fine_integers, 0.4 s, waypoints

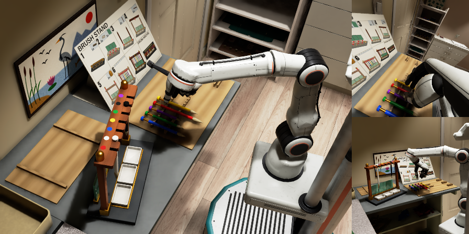R 552 41 1033, 30 -4 -95, -19 -98 -2, 20, tips 21 46 177, 34 87 178, 9 87 178, -14 57 93, -30 55 85. Base. Camera 295 1187 2159, 13 -67 -73, -96 -26 7
55244,4085,103269,30818,-3004,4773,2041,2087,4554,17696,3387,8730,17832,855,8720,17777,-1388,5740,9338,-3017,5538,8467,0,0,0

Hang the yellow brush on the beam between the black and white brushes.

54610,-1299,99914,31260,-3135,665,2039,2088,4564,17696,3386,8735,17831,850,8639,17788,-1392,5748,9347,-3051,5548,8450,-1,-2,0
